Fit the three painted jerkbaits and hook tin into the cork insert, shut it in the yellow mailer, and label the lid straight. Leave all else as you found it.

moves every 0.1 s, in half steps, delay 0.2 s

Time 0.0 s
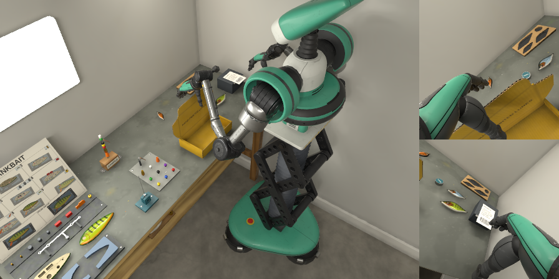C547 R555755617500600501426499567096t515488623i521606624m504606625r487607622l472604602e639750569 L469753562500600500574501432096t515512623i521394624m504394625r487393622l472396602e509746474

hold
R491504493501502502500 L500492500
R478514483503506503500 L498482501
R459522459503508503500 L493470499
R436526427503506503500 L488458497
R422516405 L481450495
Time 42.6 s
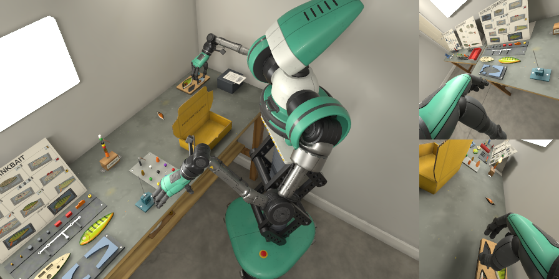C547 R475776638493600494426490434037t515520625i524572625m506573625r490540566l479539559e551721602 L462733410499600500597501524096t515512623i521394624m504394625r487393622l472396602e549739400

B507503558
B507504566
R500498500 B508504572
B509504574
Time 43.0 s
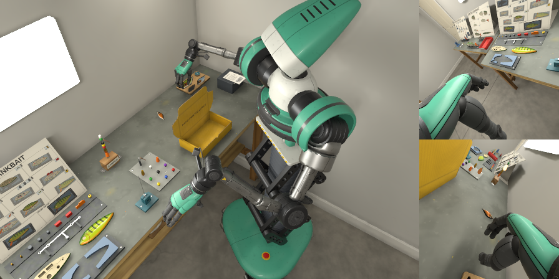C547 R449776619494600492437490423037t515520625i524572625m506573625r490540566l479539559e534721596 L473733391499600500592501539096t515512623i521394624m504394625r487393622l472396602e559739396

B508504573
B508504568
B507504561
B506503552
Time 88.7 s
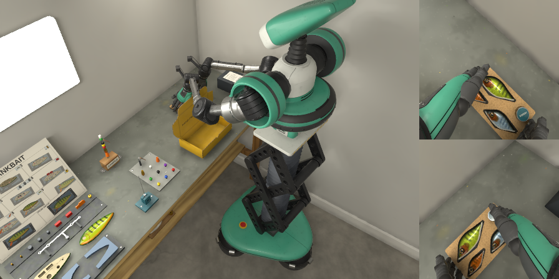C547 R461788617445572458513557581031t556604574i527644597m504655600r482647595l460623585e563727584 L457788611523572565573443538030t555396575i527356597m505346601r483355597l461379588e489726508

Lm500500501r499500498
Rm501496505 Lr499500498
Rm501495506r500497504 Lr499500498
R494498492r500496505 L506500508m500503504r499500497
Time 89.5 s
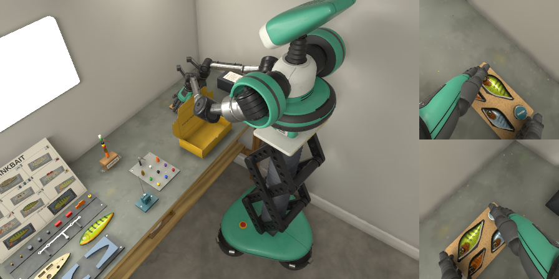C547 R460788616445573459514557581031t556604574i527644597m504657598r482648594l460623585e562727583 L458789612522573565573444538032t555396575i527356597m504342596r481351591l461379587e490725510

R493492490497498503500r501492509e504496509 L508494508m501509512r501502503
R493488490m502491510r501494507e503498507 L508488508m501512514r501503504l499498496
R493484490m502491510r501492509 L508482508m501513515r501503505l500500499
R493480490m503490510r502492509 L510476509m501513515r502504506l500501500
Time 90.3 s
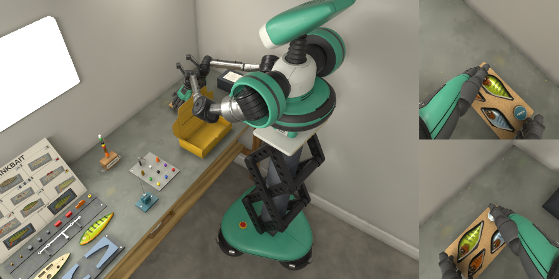C547 R460784616445573459514556582030t556604574i527644597m504655600r482646596l460623585e564726585 L458785612522573564573444539032t555396575i527356597m504343597r481352591l461382591e489724509

Rm502489511 Lm502513514r502505507
hold
Rr502493508 Lm502514515r502505507
R494486485m502489511r502493507 L514484512
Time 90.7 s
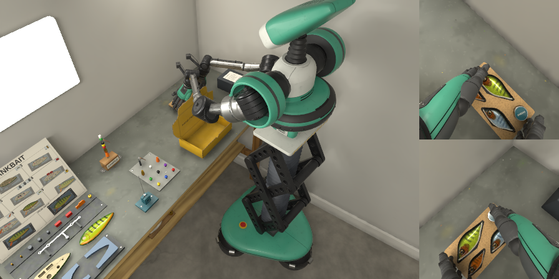C547 R460783616445573459514556582030t556604574i527644597m504654601r482646597l460623585e564726585 L458784612522573564573444539032t555396575i527356597m504343597r482352592l461380589e488724509

R496468484 L515466509506504498500m502515516r502506508
R498448479495500504500 L518444506m502516516r502508509
R502430475m502489512r502491509 L525426502506506498500m502517516r502509510
R507416471495500504500m502488512 L528414499507508495500m502517516
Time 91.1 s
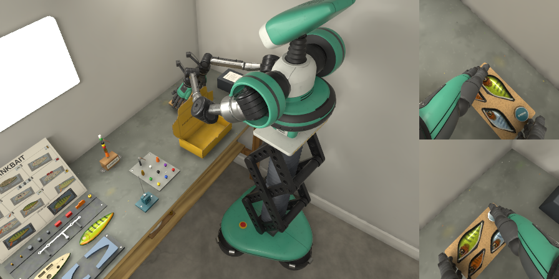C547 R461781616445573460514556582030t556604574i527644597m504654601r482646596l460623585e565727586 L458782612522574564573444539031t555396575i527356597m504344599r482352594l460380589e487724508

R508408468495502504500r502490510 L530406498507508495500r502508509e474488481
R509406466e511496515 L532402497507510495500m501516515r502508509
R509406466493500505500m502488512r502490510e507490517 L532402497505510496500
R509406466493500505500m502487513e505478528 L533402497506510498500
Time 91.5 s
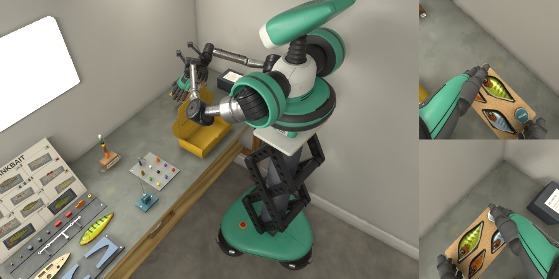C547 R464764613444574462518555582030t556604574i527644597m504654601r482646596l460623585e569728589 L461765609523573564574444538030t555396575i527356597m504346601r482354596l460380589e482723503

R509406466493500505500e507462543 L535404496507510495500
R511406465493502505500r502489511e507452547 L535404496507512495500m502516515
R511406465493502505500e500460530 L534404494507512495500
R511410465493500503500m502486513e491470515 L534408494507512495500
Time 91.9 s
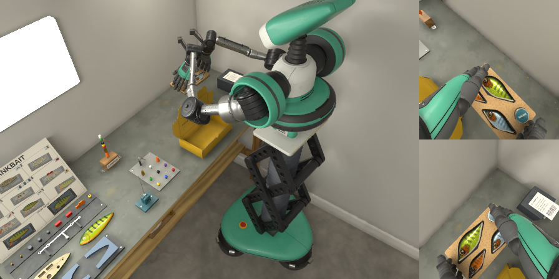C547 R468742609442574465521555581030t556604574i527644597m504654601r482646596l460623585e571723596 L465743605525574563576444535030t555396575i527356597m504346601r482354597l460380588e478719501

R509416466493500503500m502486514r502488512 L533414495507512495500r502508508
R506426469493500505500 L530426498505510496500
R503444472m502486514 L527442502505510496500
R499464477495498504500m502485514 L524462505r502509509
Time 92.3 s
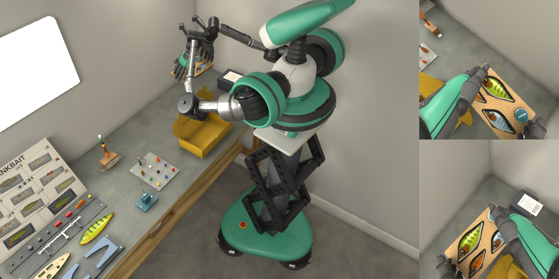C547 R473724605441574468525555579030t556604574i527644597m504654601r482646596l460623585e570715601 L469725601529574561577444531030t555396575i527356597m504346601r482354597l460380588e475713502

Rr502488512
R490494482 Lm502517516
Rr502488512 L515498511r502509510
hold
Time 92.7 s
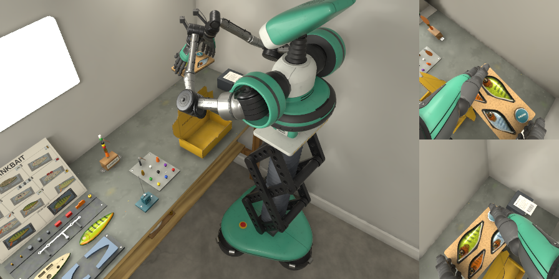C547 R474718604440574469527555579030t556604574i527644597m504654601r482645597l460623585e569712601 L471718600529574561578445530030t555396575i527356597m504346601r482354596l460380588e474710503

Rm502485514 B498501500
Rr503487512 B489503503
B477507507
Lr503510510 B465510511
Lm502518516 B454513514
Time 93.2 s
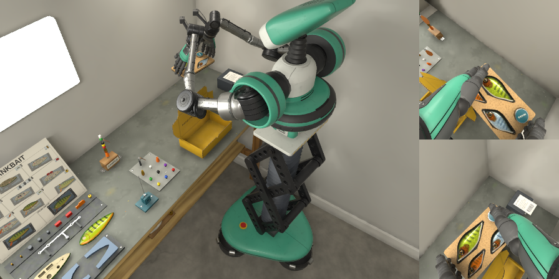C547 R474718603441574468527555579030t556604574i527644597m504654601r482645597l460623585e569712600 L471719599530574560578445530030t555396575i527356597m504346601r482354596l460380588e475710501

R496492471 L523492499 B446516516
Lr502510510 B441517517
Rm503485514r503487513 Lr502510510 B440517518
B441517518
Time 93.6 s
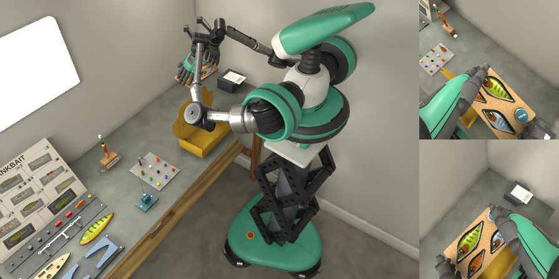C547 R481718581442574466523555580030t556604574i527644597m504654601r482645597l460623585e575712583 L477718577527574561577445533030t555396575i527356597m504347602r482355597l460379588e485710481

B446516517
Rm502484515 B453513515
B463511511
B475508507
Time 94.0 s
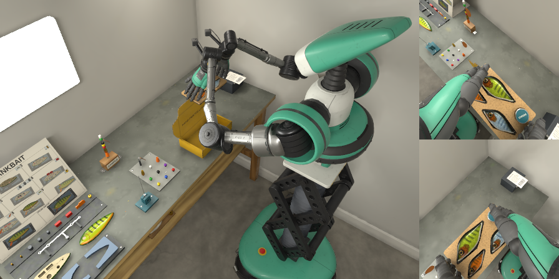C547 R491717553444574463519555582030t556604574i527644597m505654601r482645597l460623585e584712560 L487718549523574563575445537030t555396575i527356597m504347602r482355597l460379588e500710454

B488504504
Lr503510510
hold
hold
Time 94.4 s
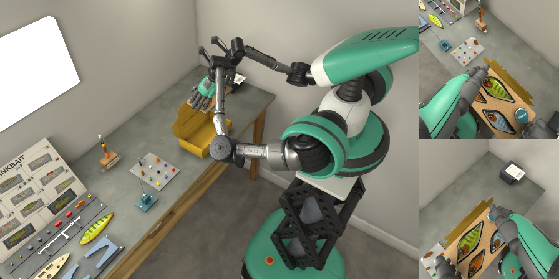C547 R496717540445574462517554582030t556604574i527644597m505654602r482645597l460623585e589712550 L493718536522574564574445538030t555396575i527356597m504347602r482355597l460379588e507710442

hold
Rr502487512
hold
Lm502517515
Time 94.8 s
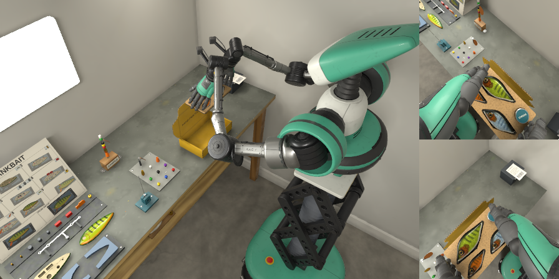C547 R495718542445574462517555582030t556604574i527644597m505654602r482645597l460623585e589712550 L491719537522574563574445539030t555396575i527356597m504347602r482355597l460379588e507710442

hold
hold
R502498499500500500500r503487512 L502498499500500500500r502511510
R501502497e498510494 L501502497m502516515e504510505
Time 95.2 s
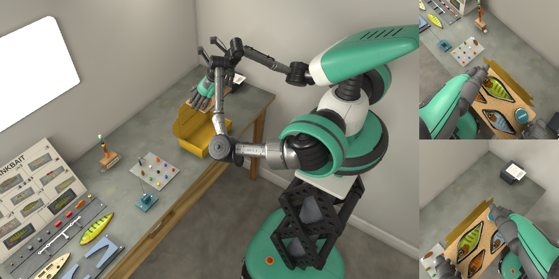C547 R495718541445574462517555582030t556604574i527644597m504654602r482645597l460623585e589712550 L492718537522574563574445539030t555396575i527356597m504347602r482355597l460379588e507710442

R497516493e494534485 L505516502e513536510
R495532489m501488510r502491508e491556478 L508532508m502513510r502507506e517558514
R494544492m501491508r501492507e490568476 L508544509r501506505e518568516
R492552492m501492507e490572476 L509552511m501512509e520574516
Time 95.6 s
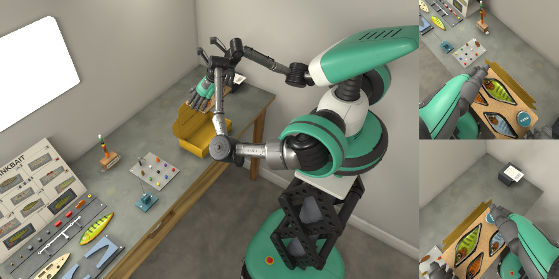C547 R496719543446576464519553583027t556604574i527644597m505648607r483640602l460623585e588714549 L491720535520576562574447541027t555396575i527356597m505352607r483360602l460379588e508713442

R493548490m501493506r501493506e490566481 L509548511m501509508r501504504e515568515
R495542489m501493506r501494505e489560485 L510540509m501507506r501504504e511560515
R495538489m501492507r501495505e490556487 L509536507m501506506r501503503e509558516
R496538491m501493506r501495504e490558487 L509538507503502497500r501503503e511558515
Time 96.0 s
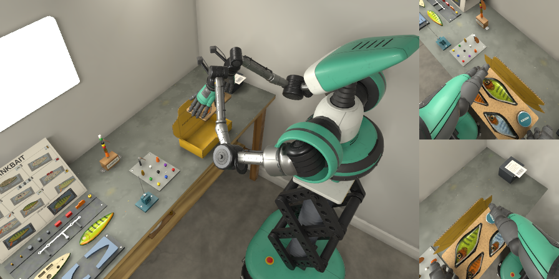C547 R495730543446576464519553583027t556604574i527644597m505649607r483640602l460623585e587728545 L490731536521576562574446541027t555396575i527356597m505352607r483360602l460379588e511727445

R496540491496498502500m501494506r501497503e488556488 L508540508m501506506e509558516
R496540491m500495505e491552493 L508538508m500506506r501502503e508558514
R497540493m500496504r501498502e495548504 L507540506m500506506r501502503e507558512
R497536493e497542514 L507536506r500501502e502554510
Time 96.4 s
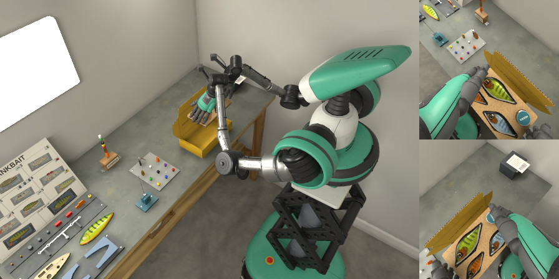C547 R495738543446576463519553582028t556604574i527644597m505649606r483641601l460623585e585740543 L491739536521575562574446541028t555396575i527356597m505349605r483358600l460379588e512739448

R498538494r501498502e500540520 L506536504m501506506r500502502e493548505
R498538494m501496504e500538522 L506536504m501506505r500502502e484542498
R498534494r501498502e499536522 L504532505r501503503e479536496
R499522494499498503500m501497503e494532522 L505522502m501505504r501501501e478532500
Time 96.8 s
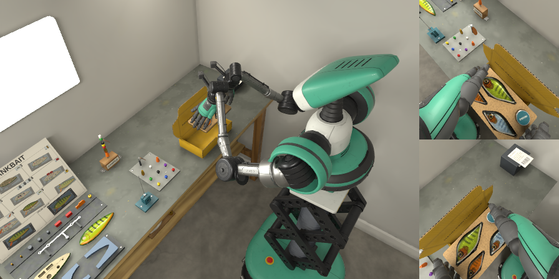C547 R495748542446575463519554582029t556604574i527644597m504651604r483643599l460623585e584749546 L491749536522575562573445540029t555396575i527356597m504349604r483356599l460379588e512750450

Rr501498502e496520515 L505508502503502501500e486520502
Rm501497503r501498502 L505498502m501505505r500501500l501500500e494506501
Rm501497503
Rm501497503r501498502 Lr500501501
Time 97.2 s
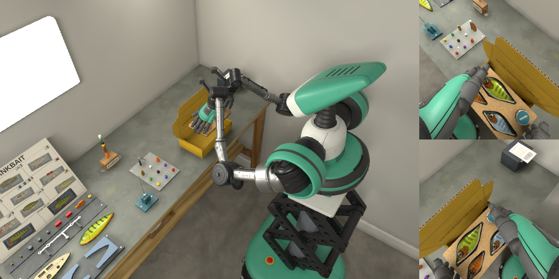C547 R495754542445575463519554582029t556604574i527644597m504652604r483644599l460623585e583756550 L491754536521575563574446540029t555396575i527356597m504349604r483356599l460379588e508757450

Rm501497503 Lm501504505r500502502l499500500
Rm501497503 Ll499497496
Lm501503504r500501501
Rm501498503r500498503 Lm501503503r500500501
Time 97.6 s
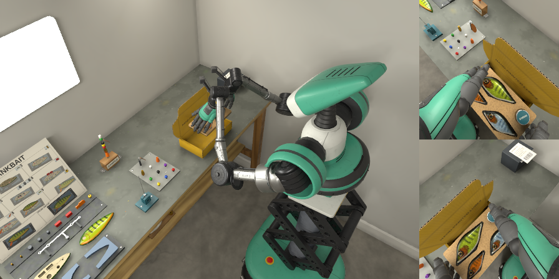C547 R495753542445575463518554582029t556604574i527644597m504652603r483644598l460623585e583755550 L491753536521575563574446540029t555396575i527356597m504348603r483356598l461380589e508756449

Rm501498502
Lm501503503
Rr500498502 Lm501502502r500501501
Rr501499502 Lr500500499
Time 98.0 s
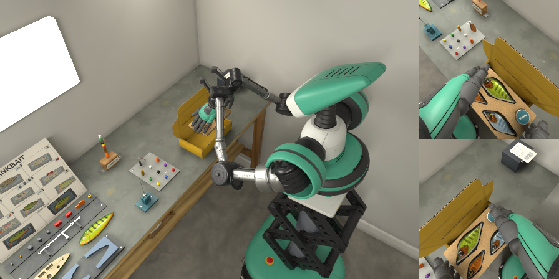C547 R495753542445575463518554582030t556604574i527644597m504653603r482645598l460623585e583755550 L491754536521575563574446540029t555396575i527356597m504348603r483355598l461380588e508756449

R498498496 L504498505r500500499
R497498493e500496504 L508498508r500501501e497496499
R496500491m500498503r501497504e501492506 L508498509e495494498
R495500493r501496505 L507500506
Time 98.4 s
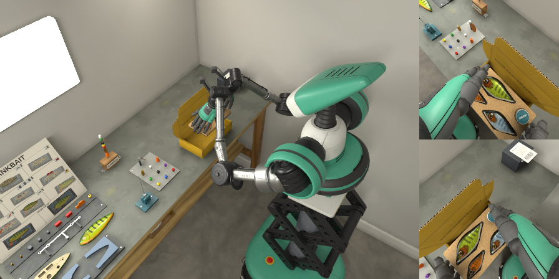C547 R495753542445575462518554582030t556604574i527644597m505653602r482645598l460623585e583755550 L491754537521575563574445540030t555396575i527356597m504347602r482355597l461380588e508756450

Lr500503504
Rm501497504r501494506
Rm501496504 Lm501505506r500504505
Rr501495505
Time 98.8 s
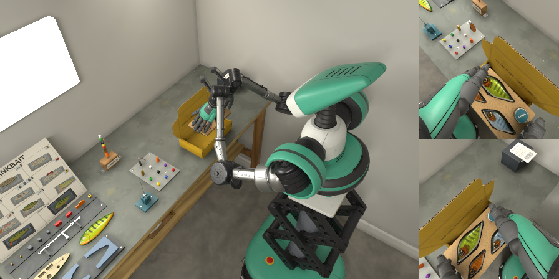C547 R495753541445575463518554582030t556604574i527644597m504654601r482646597l460623585e583754551 L492754537521575563574446540031t555396575i527356597m504345600r482353595l461380588e507755449

Rm501495505r501498502 Lm501506507
Rm501496504r501497503
Lr501504505
Lm502506507r501504505
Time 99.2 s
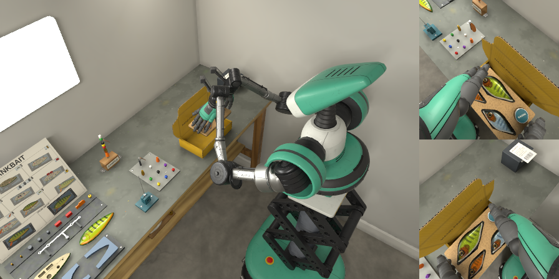C547 R495753541445575463518554582030t556604574i527644597m504654601r482646596l460623585e583754551 L492754537521575563574446540030t555396575i527356597m504345601r482354596l461379588e507755449

R496506495r501496505 L502506506
R488522498m501495506e510500509 L496522510r501503504e492500486
R480542504r501495505e515500515 L487542516m502505505e484494477
R471558513m501494507r501494506e514508507 L479556522r501504504e483494475
R469564513m502493507r501494506 L476562521504500498500r501506506e493502483
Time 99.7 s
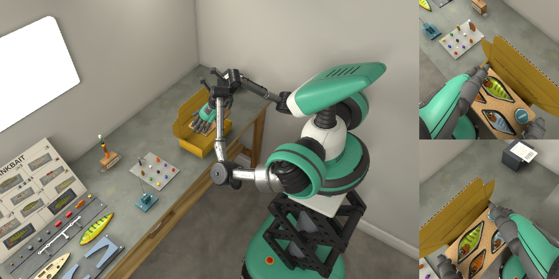C547 R494755542446575463518554582031t556604574i527644597m504655600r482647595l460623585e583754552 L491756538521575563574446540030t555396575i527356597m504346601r482354596l461379588e506755448

R478556509497498503500m502493507 L484556518m501507507r501505505e502510490
R487540501m502493507r501494506 L494540511r501506505
R494520496499498503500 L503518507r501506506
Rm501493508r501494506
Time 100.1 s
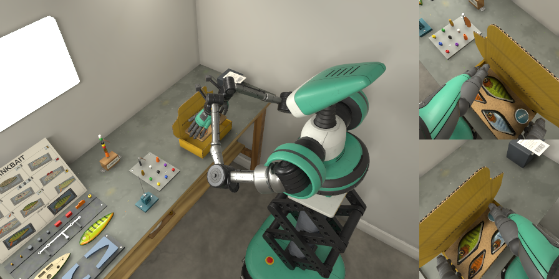C547 R489767545446575463518554582030t556604574i527644597m504654601r482646596l460623585e586756553 L486768541521575563574446540030t555396575i527356597m505346601r482354596l461379588e504755444

Rr501494507 Lr501506506
Lm501506507
Rm502493507
Rr500494507 Lr501506506
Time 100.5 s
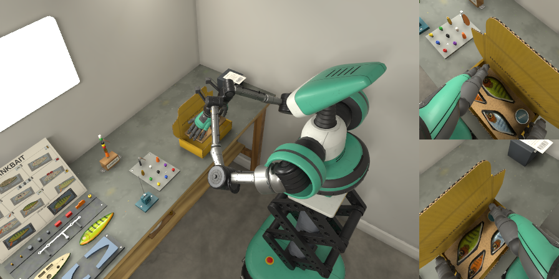C547 R488770546446575463518554583030t556604574i527644597m504654602r483645597l460623585e586757552 L485771541520575563574446540030t555396575i527356597m504347602r482355597l461379588e505756444

R497504493 L507504506
R494516492r500495506 L505516507
R494530496498498501500m500499501r501498502 L502530504m501503502r500503504l499498497
R498536501498498501500m499505495r500504496 L498536501m499496495r499498498
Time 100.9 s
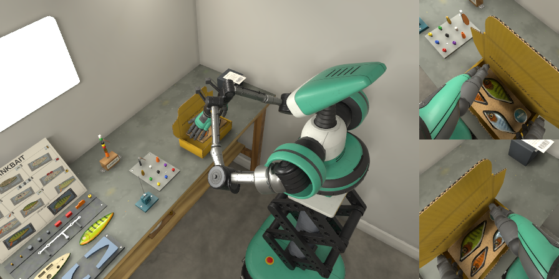C547 R488771545445575462517554582027t556604574i527644597m506648607r482641602l460623585e586757552 L486771542521575563574446540028t555396575i527356597m505351607r483360601l461379588e505756444

R501538502m499506494r500505495 L498538501m499494494r499496497
R501538502m499504496 L500538500500498500500r499495495
R500538500r500501498 L502536499
R502536499 L501536497r500498498
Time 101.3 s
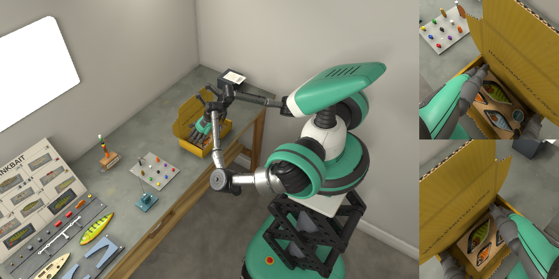C547 R487778545445574461516555582029t556604574i527644597m505652603r482645598l460623585e588760551 L485779542521574564574445539030t555396575i527356597m505347603r482358600l461379588e506759443

R502528499 L499528498
L500514500
R500510500 L500504500
Rm497499501
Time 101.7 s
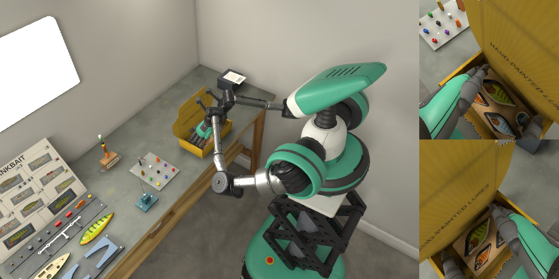C547 R487784545445574462516554582030t556604574i527644597m506654601r482644598l460623585e590762550 L485785542521574564573445540030t555396575i527356597m504347602r482355597l460379588e508762441

Rm496499501
Rm495499501
hold
Rm494499501 L498500501
Rm494499502
hold
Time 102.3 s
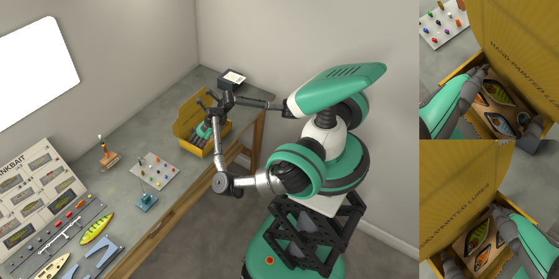C547 R487785545446575463517553583030t556604574i527644597m507654601r482645597l460623585e589762550 L486786542521574564573445540030t555396575i527356597m504347602r482355597l460379588e508762441

Rm494498502
R501508502m494500500
L498502501
R501512502m494499501 L498506501
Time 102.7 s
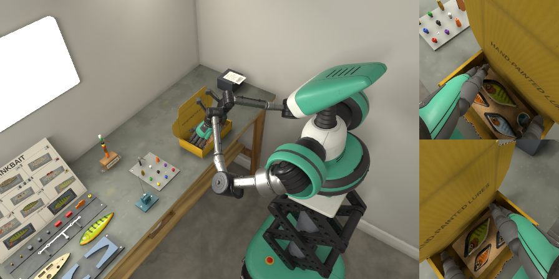C547 R487784545446575463516553583030t556604574i527644597m506654602r482645597l460623585e589762550 L485786542521574564573445540030t555396575i527356597m504347602r482355597l460379588e508762441

R501518502m493499501 L500510500
R500500500500500500500m493498502 L499500503
R501498502496500500500m493499500 L499496503
Rm494498501
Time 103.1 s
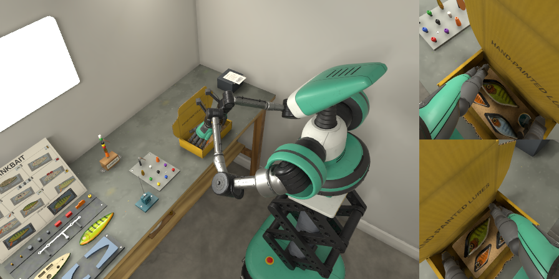C547 R487785545446576464516552584030t556604574i527644597m506655601r482645597l460623585e590763550 L485787542521574564573445540030t555396575i527356597m504347602r482355597l460379588e508763441

Rm498500500
Rm498498502
Rm499498502
Rm499499501
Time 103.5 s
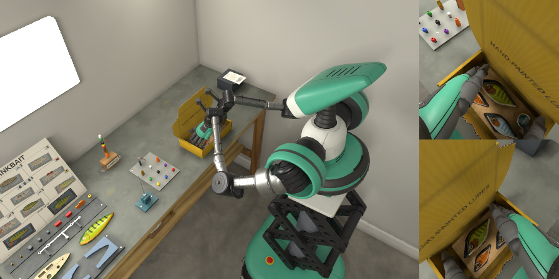C547 R487784545446576463516552584030t556604574i527644597m501654601r482645597l460623585e589762550 L485786542521574564573445540030t555396575i527356597m504347602r482355597l460379588e508762441

R500504500m500498502
hold
Rm500497502
L499500498
R499504498494500501500m500497503 L496502495
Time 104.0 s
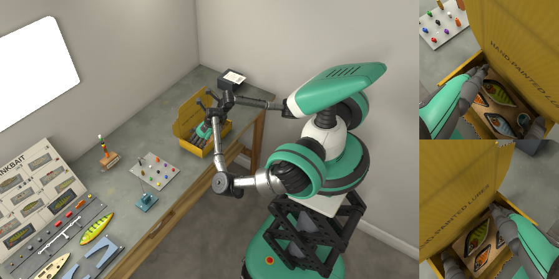C547 R487784545446575463516553583030t556604574i527644597m503654601r482645597l460623585e589762550 L485786542521574564573445540030t555396575i527356597m504347602r482355597l460379588e508762441

L496504495
R499502498496500502500m500496504 L498506496
Rm499497504 L499506498
L500508500
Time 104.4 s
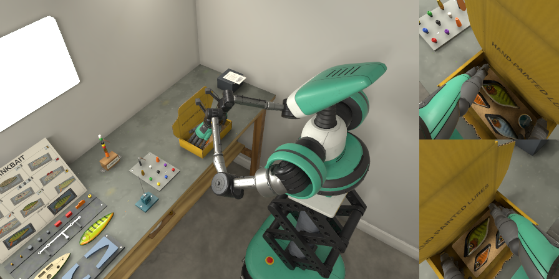C547 R487784545446575462517554583030t556604574i527644597m505653601r482645597l460623585e589762550 L485787541521574564573445540030t555396575i527356597m504347602r482355597l460379588e508763440

L500508500
R499504498m498497504 L500508500m500499499
R498500501500500500500 L498500501
R498500501m498498503
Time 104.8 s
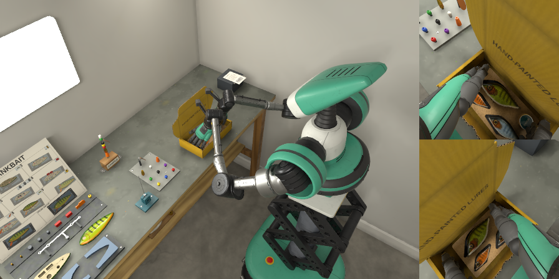C547 R487784545445575463517553583030t556604574i527644597m505653602r482645597l460623585e589762550 L485788541521574564574445540030t555396575i527356597m505346602r483355597l460379588e508763440

Lm499499498
Rm499499501 Lm500499499
Rm499499501
Rm499500500 Lm500500499
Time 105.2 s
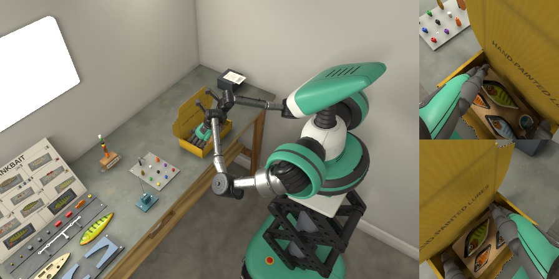C547 R487784545446576463517553583029t556604574i527644597m504653603r482645597l460623585e589762550 L485788541521574564573445540030t555396575i527356597m504346601r482355597l460379588e508763440

R500502500 L500502500m500499499
R500504500 L500504500
R500506500m499500500 L500506500m500501500
R497504499496500502500m499500499 L500506500m499500500
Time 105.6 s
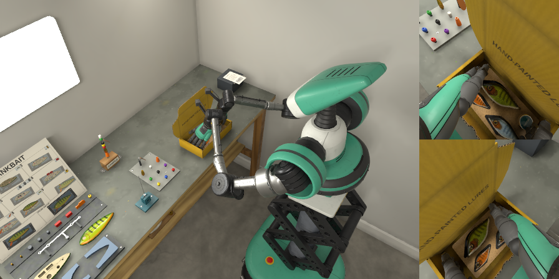C547 R487784545446575463517553583030t556604574i527644597m504653603r482645597l460623585e589762550 L485788541521574564573445540030t555396575i527356597m505346602r483355597l460379588e508763440

R496502495494500502500 Lr499501500
R493500494494500502500 Lm499501500
R492500492493500503500 Lm500500499
R492498491492500506500 Lr499502502
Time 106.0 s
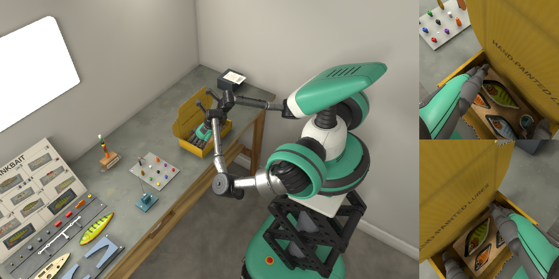C547 R487784545445575463517554583030t556604574i527644597m505655600r482645597l460623585e589763550 L485788541520575563574446540030t555396575i527356597m505346602r483355597l460379588e508763440

R493498490m498498502 Lm499501501
R493498490493498503500m498498503 Lr498502502
R494498492m498497504 Lm499502502
hold
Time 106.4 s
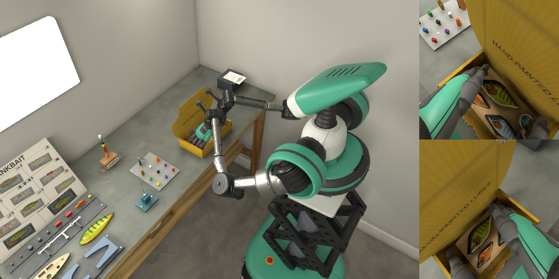C547 R486783543443572461516556581031t556604574i527644597m505657597r482645597l460623585e589763549 L485788541520575563574446540030t555396575i527356597m505346601r483355596l460379588e508763440

R497502497497500503500m499495507 Lm499502502r498501502
Rm499494508
Rm499493509 Lr498501502
Rm499492510 Lr498500501
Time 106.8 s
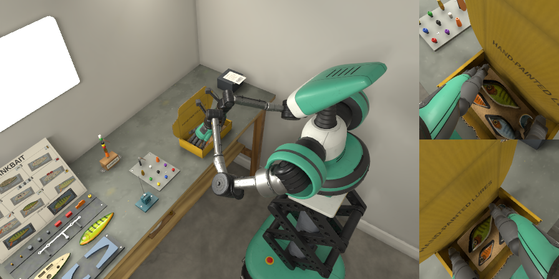C547 R485783543443571459515557580032t556604574i527644597m504658596r482645597l460623585e589763549 L485788541520575563574446540030t555396575i527356597m504347601r483356597l460379588e508763440

Rm499491511
Rm499491511 Lm500501502
Rm499492509 Lr498500500
hold
